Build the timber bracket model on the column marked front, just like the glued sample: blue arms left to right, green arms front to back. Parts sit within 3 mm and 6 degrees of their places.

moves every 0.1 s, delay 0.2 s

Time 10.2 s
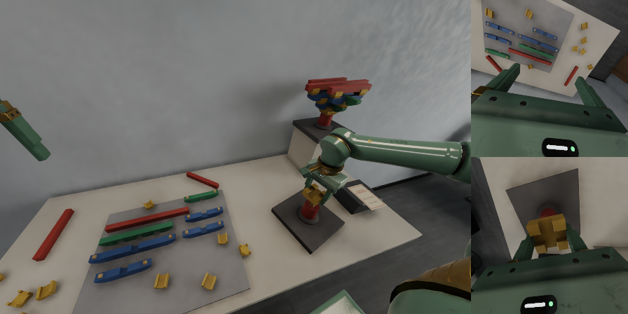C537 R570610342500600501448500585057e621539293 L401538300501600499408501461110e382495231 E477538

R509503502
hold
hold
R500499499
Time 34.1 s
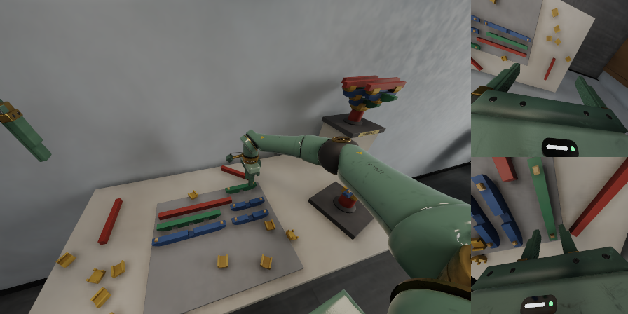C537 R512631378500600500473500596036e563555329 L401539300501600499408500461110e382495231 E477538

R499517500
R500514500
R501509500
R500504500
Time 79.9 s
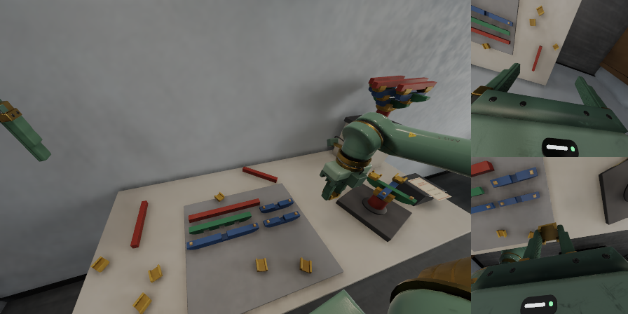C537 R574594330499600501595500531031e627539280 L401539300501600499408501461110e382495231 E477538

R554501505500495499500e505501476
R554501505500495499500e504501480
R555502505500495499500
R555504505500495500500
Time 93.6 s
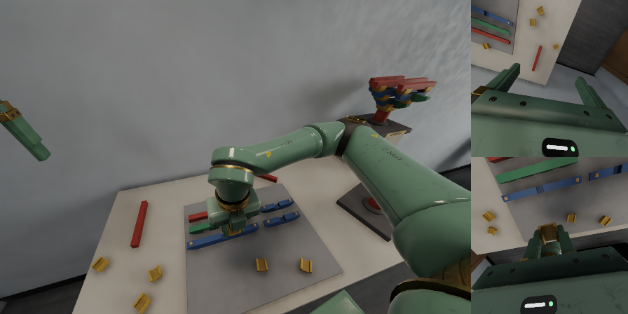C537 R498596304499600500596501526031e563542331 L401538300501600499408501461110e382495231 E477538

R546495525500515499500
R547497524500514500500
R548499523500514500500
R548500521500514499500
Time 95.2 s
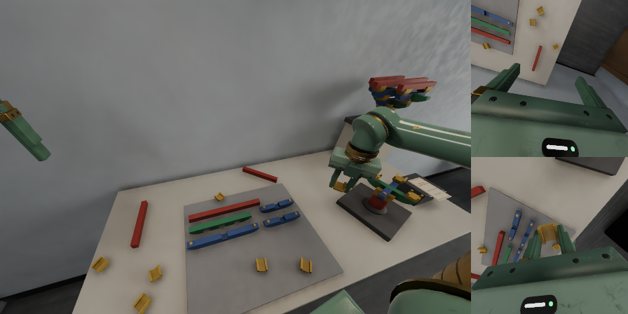C537 R583594338499600500583501444031e627536281 L401538300501600499408501461110e382495231 E477538

R552507506500514499500
R552509505500514499500
R551511503500514499500
R548511502500513500500
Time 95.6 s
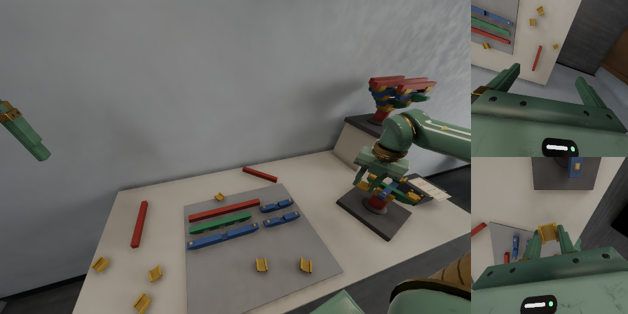C537 R606596341500600500569500428031e630536273 L401539300501600499408501461110e382495231 E477538

R543511502501512500500
R532509501501508499500
R519505500500504499500e500503501
R509502500e500504500
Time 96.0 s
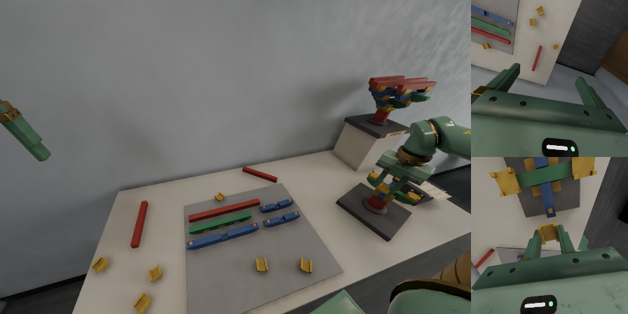C537 R626601342500600500554500416031e630536270 L401539300501600499408500461110e382495231 E477538

hold
hold
hold
hold
hold
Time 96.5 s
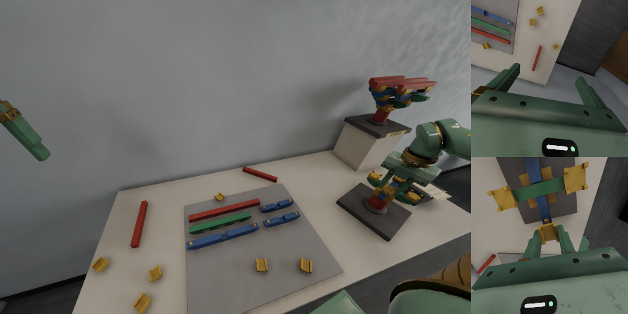C537 R630602342501600500553500415031e630537270 L401538300501600499408500461110e382495231 E477538

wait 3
R502502502
R504504504501501500500
R504506504
R502506502
R501505501
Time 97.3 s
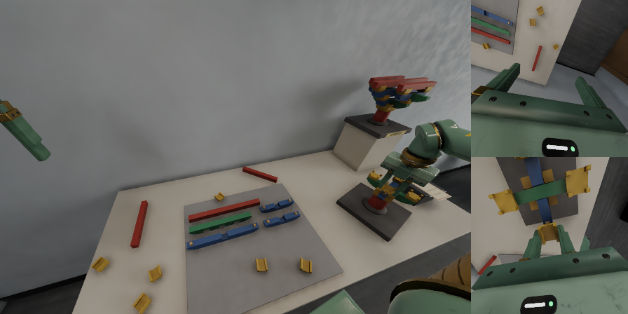C537 R631604343500600500552500414031e630537271 L402538300501600499408500461110e382495231 E477538

R500505500
R500505500
R500505500
R500504500
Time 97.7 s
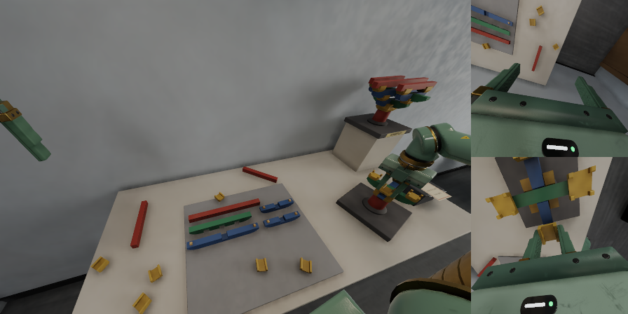C537 R631606344501600501552500414031e630537272 L401538300501600499408500461110e382495231 E477538

R501504500
hold
hold
hold
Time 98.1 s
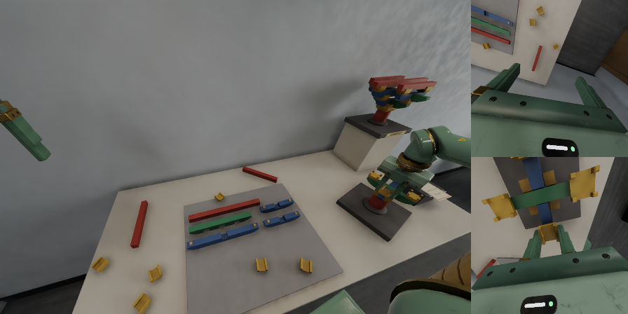C537 R632608344501600501552500414031e630537272 L401538300501600499408500461110e382495231 E477538

R500500499500500500514
R500500499500500500513
hold
hold
R500495500
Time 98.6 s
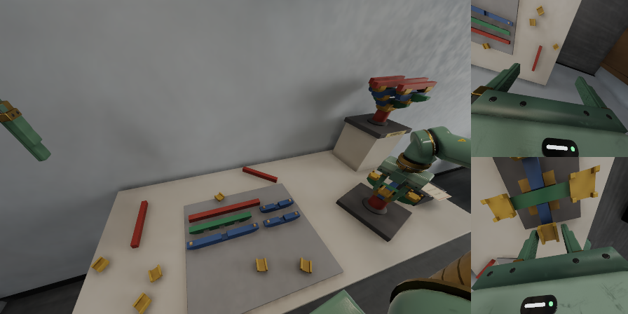C537 R632608344501600501552500414044e630537272 L401538300501600499408500461110e382495231 E477538

R500489500
R500483499
R500477499
R492480498500501500500
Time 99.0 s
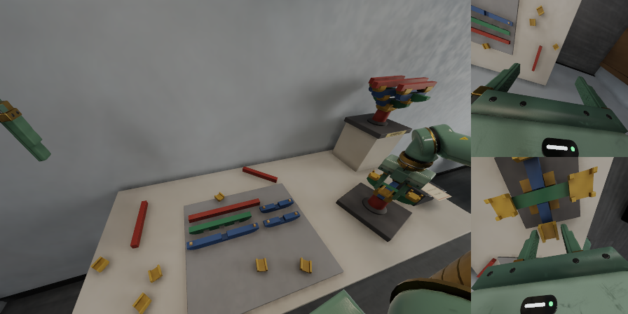C537 R632606344501600501552500414044e630537272 L401538300501600499408500461110e382495231 E477538

R479489496
R465499494500502500492
R454507492500503500500e500504501
R449511491500503500500e499507505
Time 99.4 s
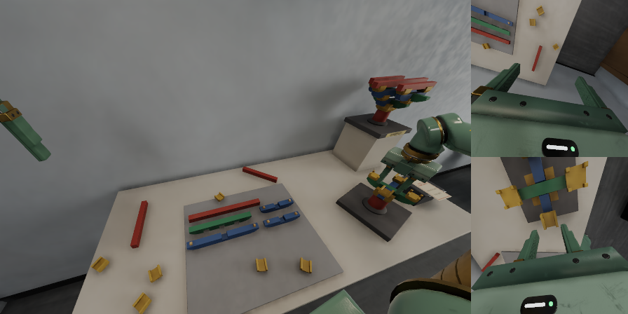C537 R627599343501600501551501414044e630536270 L401538300501600499408500461110e382495231 E477538

R447512491500503500500
R447512491499503501500
R447512491499503501500
R447513491500503501500
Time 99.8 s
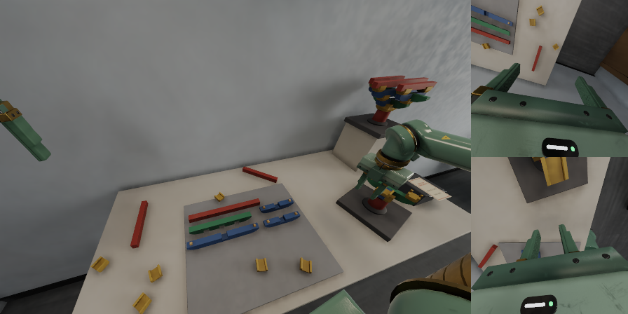C537 R606603340502600501547500412036e630537271 L401538300501600499408500461110e382495231 E477538

R448513491500503501500
R448513491500503501500
R447512491500503501500
R448512491500503500500
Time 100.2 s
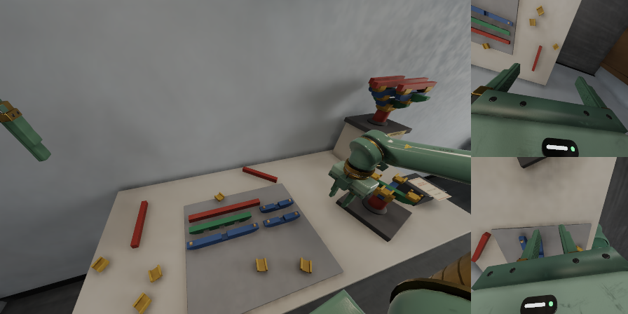C537 R583609336501600501543500410036e627538280 L401539300501600499408500461110e382495231 E477538

R448512492500502500500
R448512492500502501500
R448512491500503501500e470506539
R448513491500503500500
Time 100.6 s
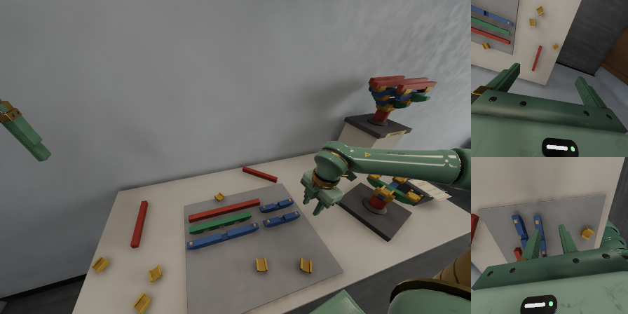C537 R559614332501600500539500408036e620541296 L401539300501600499408500461110e382495231 E477538

R449512492500503500500
R449512492500503501500
R449512492500503501500
R448512492500503501500
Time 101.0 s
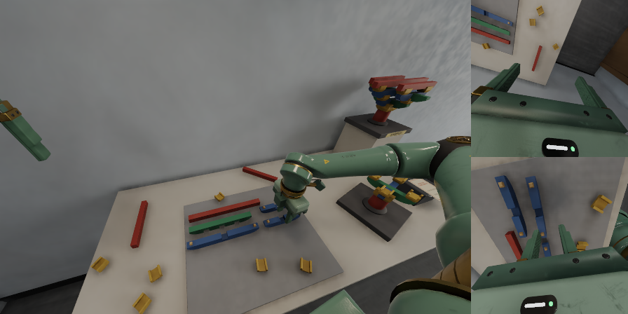C537 R536620327501600500534500406036e604544313 L402538300501600499408500461110e382495231 E477538

R448512492501503501500
R449512492501503501500e450513517
R452512493
R461509494500502500500
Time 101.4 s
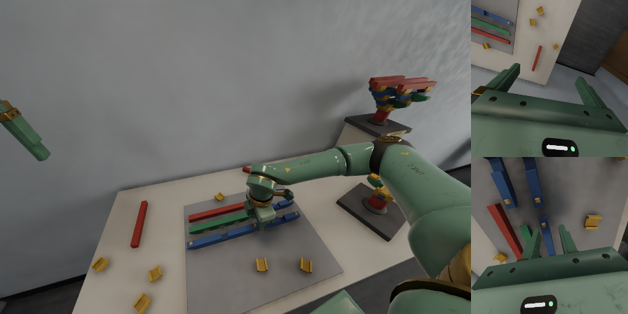C537 R513626323501600500530500405036e583552324 L402538300501600499408500461110e382495231 E477538

R474506496
R486503498
R495501499
hold
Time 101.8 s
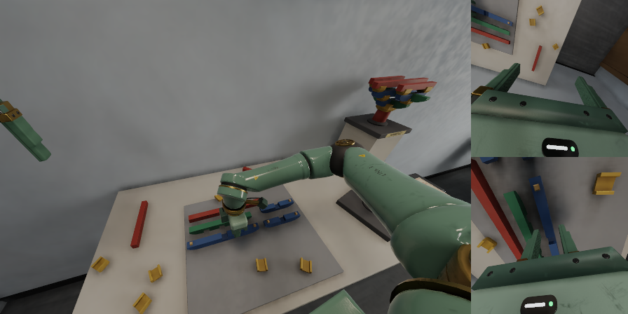C537 R496630321501600500527500404036e566556328 L402539300501600499408500461110e382495231 E477538

hold
hold
hold
R500505501500500502500
R499512503
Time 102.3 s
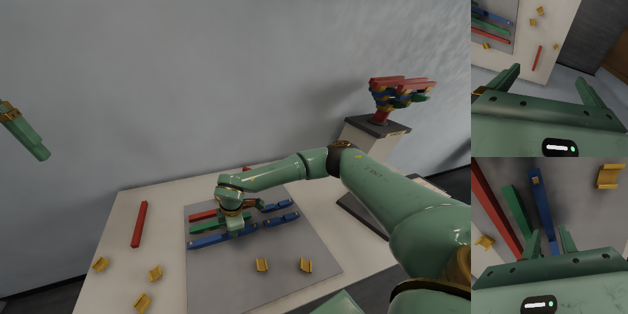C537 R494631320500600500527500404036e564557328 L401539300501600499408500461110e382495231 E477538

R499517502500500502500
R500519500
R500516500
R500510500
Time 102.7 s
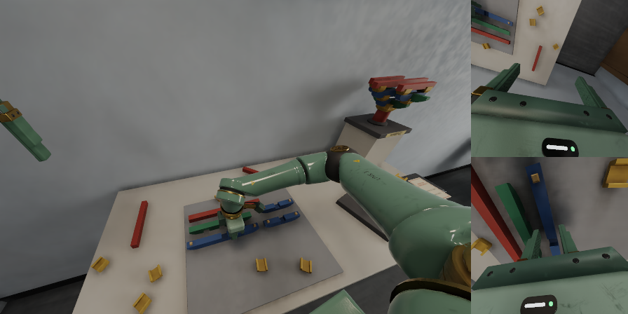C537 R494636321498600500527500404036e565560327 L401539300501600499408500461110e382495231 E477538

R500505500
hold
hold
R500499499500500500464
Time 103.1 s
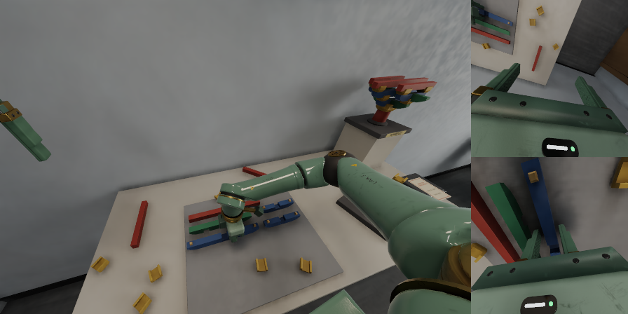C537 R494641321498600500527500404036e565563326 L401539300501600499408500461110e382495231 E477538

hold
R500499500
hold
R500498500
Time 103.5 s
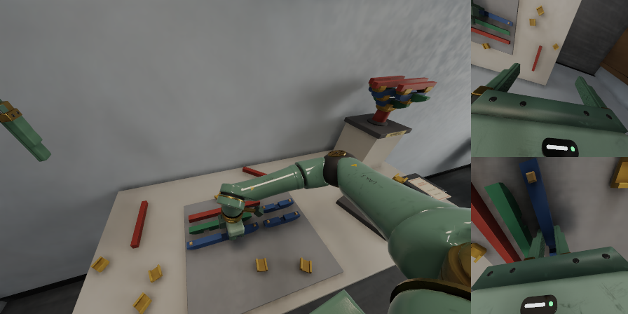C537 R494640321498600500527500404019e565563326 L401539300501600499408500461110e382495231 E477538

R500493500
R500486499
R501476499
R501470500
R500474499
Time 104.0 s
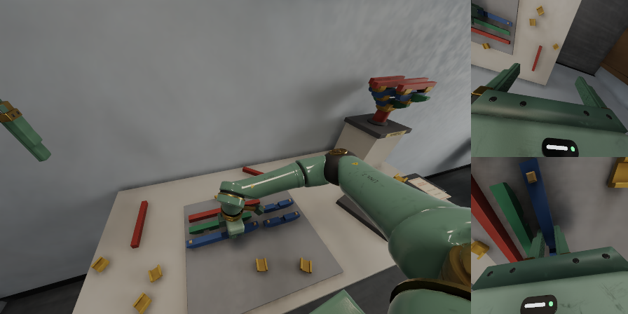C537 R494637321498600500527500404019e565561327 L401539300501600499408500461110e382495231 E477538

R500483499
R500492500
hold
R500499499
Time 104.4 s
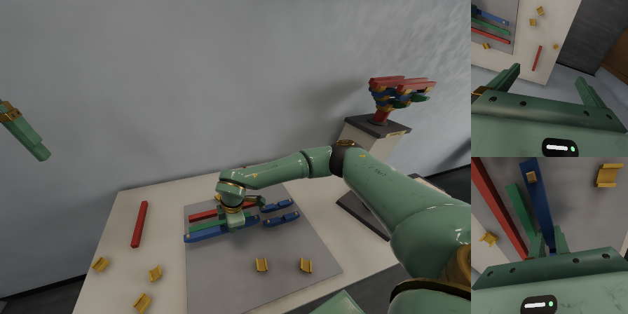C537 R494627321498600500527500404019e566556328 L401539300501600499408500461110e382495231 E477538

hold
R500498500
R500491500
R501480500
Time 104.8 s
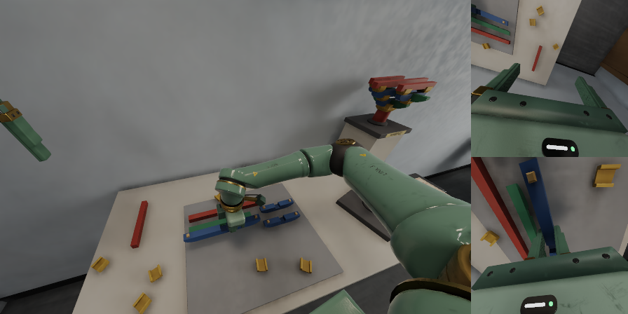C537 R494626321498600500527500404019e566556328 L401539300501600499408500461110e382495231 E477538

R503466500500499500500e504477504
R506455500500498500500
R514451502499498500500
R523453505499498500500
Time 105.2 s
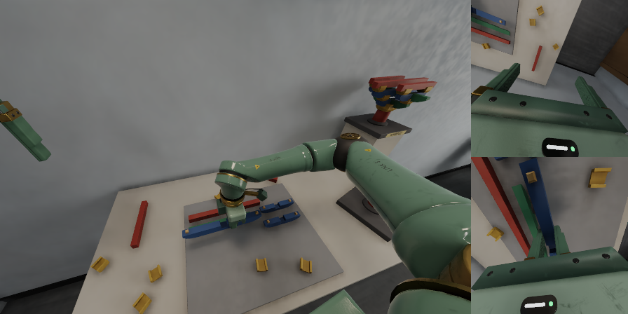C537 R494618321497600500528501404019e567550329 L402539300501600499408500461110e382495231 E477538

R533462507500497499500
R542472509500497499500
R548483511
R551491511499498500500
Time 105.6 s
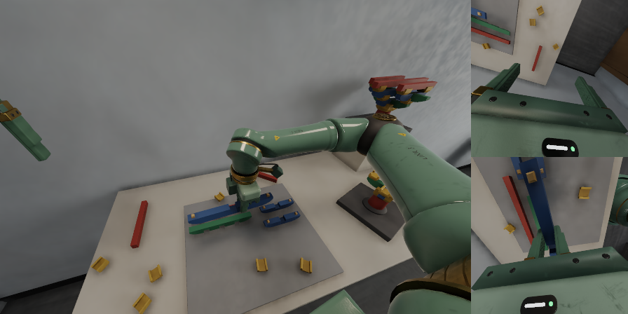C537 R504598324497600500531501405019e578538328 L402538300501600499408501461110e382495231 E477538

R552496512
R552499512500498499500
R552500512500497499500
R552500512500497499500
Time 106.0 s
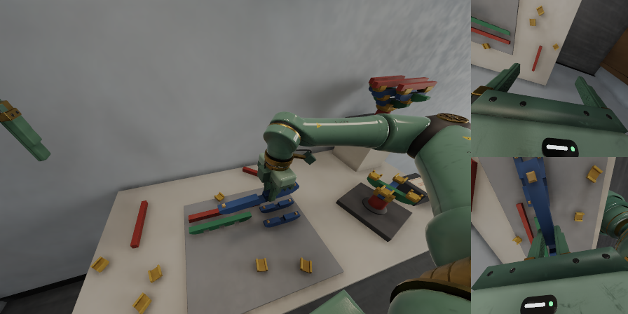C537 R525593329497600499534500406019e599536317 L402538300501600499408501461110e382495231 E477538

R552500512500498499500
R553500512500498499500
R553500512500498500500
R553500512500498500500
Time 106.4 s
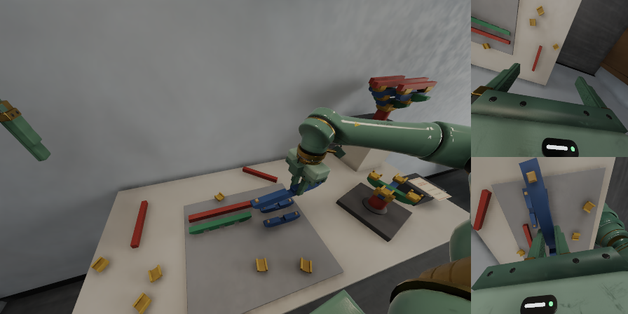C537 R548593335498600499538500408019e615536302 L402538300501600499408501461110e382495231 E477538

R552500512500498499500
R553500513500498499500
R553500513500498499500
R553500512500497499500
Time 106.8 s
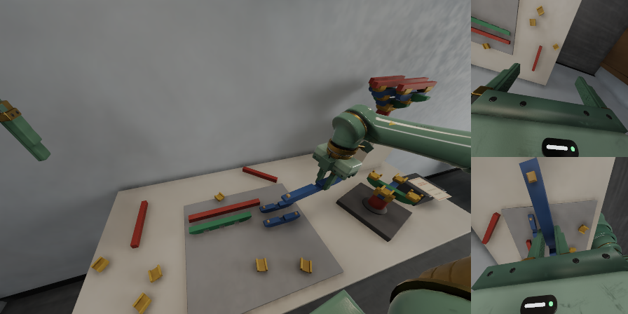C537 R571593341498600499541500409019e624538289 L401538300501600499408501461110e382495231 E477538

R553500512e506504486 Le500500501
R553500513501498499500
R553500513501497499500
R553501512500498499500
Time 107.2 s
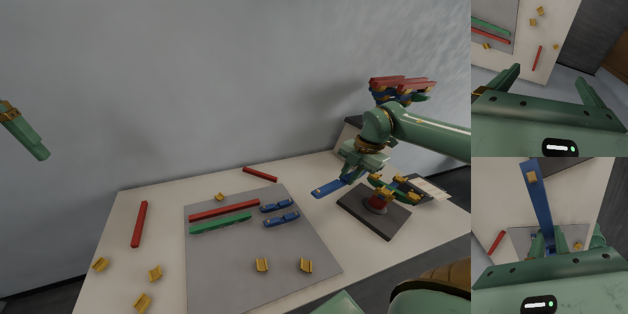C537 R594593346498600499544500410019e627538281 L402538300501600499408501461110e382495231 E477538

R553500513500498499500
R553500513500498499500
R554500513501498499500
R553501513501497499500
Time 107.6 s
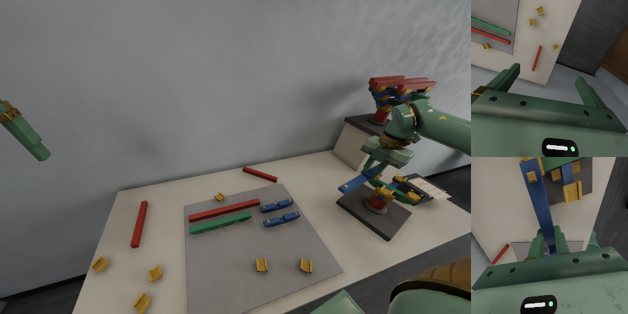C537 R617593352498600499548500412019e627538280 L401538300501600499408501461110e382495231 E477538

R550503512
R545505511500498499500
R532507507
R518507504
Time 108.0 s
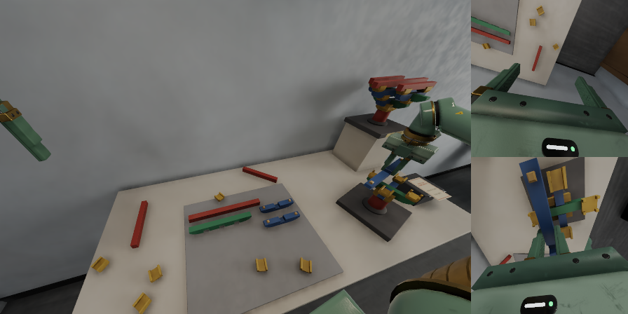C537 R639594358498600499551500414019e624538287 L401538300501600499408500461110e382495231 E477538

R509504501
R503501500
hold
hold
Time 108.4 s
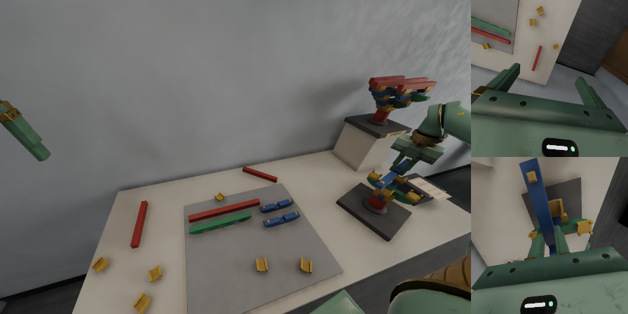C537 R649597360499600499552500414019e621538293 L401538300501600499408500461110e382495231 E477538

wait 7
R499499499
hold
hold
hold
R502501494501500500500
